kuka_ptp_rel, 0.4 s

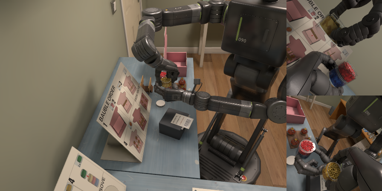R joints 92 35 -90 77 124 -109 -116, 428 -195 269, 1 1 -100, -96 29 -1, 44, tips 15 17 124, 24 77 125, 6 76 125, -10 42 56, -22 42 51. L joints 33 1 -66 79 110 -12 11, 365 -275 188, -38 -93 -1, -93 38 0, 45, tips 14 -14 124, 23 -74 126, 6 -74 125, -10 -38 58, -22 -42 51. Torso joints 391. Base. Camera 999 294 829, -50 -58 -64, -71 70 -7

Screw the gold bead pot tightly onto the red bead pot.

R: PTP_REL {A1 15.92, A2 4.12, A3 -18.40, A4 20.11, A5 -0.68, A6 -1.67, A7 -27.59}
R: GRIP(29.1)
L: PTP_REL {A1 -0.26, A2 -0.14, A3 0.34, A4 -0.20, A5 0.04, A6 -0.32, A7 -0.38}
L: GRIP(30.5)
SET_torso({t1 0.8})
